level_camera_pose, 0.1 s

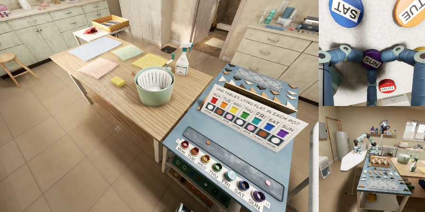R 775 562 -97, 0 100 0, 100 0 -3, 33, tips 0 -25 132, 21 13 131, -21 12 131. Base. Camera 665, 0 77 64, 100 0 0
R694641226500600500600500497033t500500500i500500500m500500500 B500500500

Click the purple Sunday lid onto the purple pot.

R694640226500600500600500497018t500517489i479487483m522487483
